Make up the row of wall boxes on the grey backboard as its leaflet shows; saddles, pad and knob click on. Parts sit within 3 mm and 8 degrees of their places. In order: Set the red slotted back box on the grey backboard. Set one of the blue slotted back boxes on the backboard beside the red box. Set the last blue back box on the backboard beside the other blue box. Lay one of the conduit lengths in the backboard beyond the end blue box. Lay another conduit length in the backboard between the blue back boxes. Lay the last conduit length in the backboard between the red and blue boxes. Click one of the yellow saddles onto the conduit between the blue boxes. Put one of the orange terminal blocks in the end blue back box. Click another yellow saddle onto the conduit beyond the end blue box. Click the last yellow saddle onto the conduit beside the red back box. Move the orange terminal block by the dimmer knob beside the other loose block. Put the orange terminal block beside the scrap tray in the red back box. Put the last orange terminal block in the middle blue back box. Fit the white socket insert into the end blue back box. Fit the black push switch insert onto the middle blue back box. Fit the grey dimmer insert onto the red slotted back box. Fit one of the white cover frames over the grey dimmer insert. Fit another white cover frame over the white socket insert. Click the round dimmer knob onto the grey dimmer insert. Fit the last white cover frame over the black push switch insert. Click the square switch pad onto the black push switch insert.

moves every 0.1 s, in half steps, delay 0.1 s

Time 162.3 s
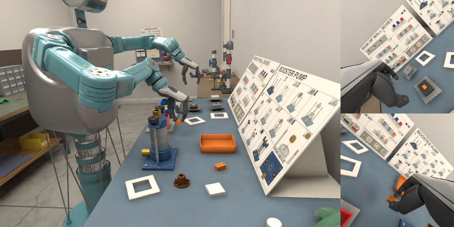C518 R501573456501600500597499474005t515533625i515562625m506543568e449526394 L523556554501600500401501512032t515486624i515421625m506457574e462500620

hold
hold
hold
hold
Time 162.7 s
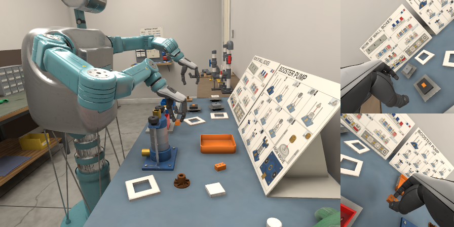C518 R502573455500600500597500474005t515533625i515562625m506543568e449526394 L524556553500600500401500512032t515486624i515421625m506457574e463500620

hold
hold
hold
hold
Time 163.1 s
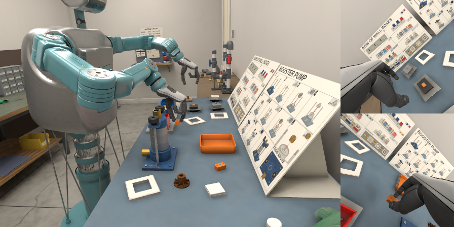C518 R502573455500600500597500474005t515533625i515562625m506543568e449526394 L524556553500600500401500512032t515486624i515421625m506457574e463500620

R491484511500498500500
R482470526500496500500
R467460548500494500500
R456462565500494500500
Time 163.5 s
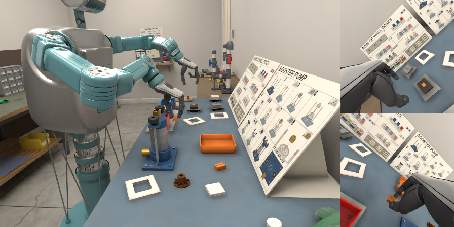C518 R498568461500600500597500476005t515533625i515562625m506543568e452526396 L524556553500600500401500512032t515486624i515421625m506457574e463500620

R447476578500492500500
R444494583500492500500e540512565
R448516574499494502500e534514563
R458532559499494502500e527504550
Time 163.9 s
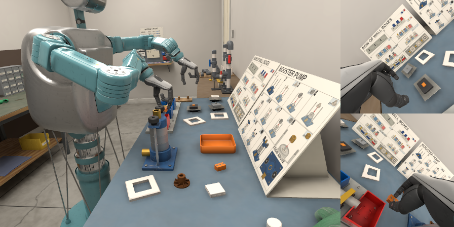C518 R487566477501600500598499482005t515533625i515562625m506543568e459528409 L524556553500600500401500512032t515486624i515421625m506457574e463500620

R471548539502494501500e512508530
R484556523502494501500e499518514
R491554511
R496540505500496500500
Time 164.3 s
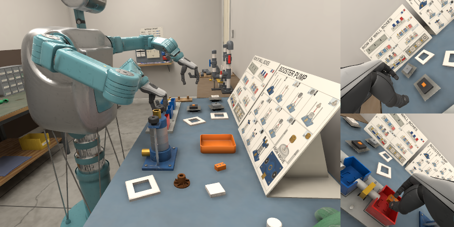C518 R482577483500600500599500485005t515533625i515562625m506543568e460531413 L524556553500600500401500512032t515486624i515421625m506457574e463500620

R499526502
R500516500
R500508500
R500504500
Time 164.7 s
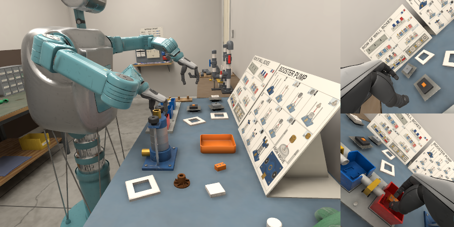C518 R482581483500600500599500486005t515533625i515562625m506543568e459533413 L524556553500600500401500512032t515486624i515421625m506457574e463500620

hold
hold
hold
R501504498
R501510498
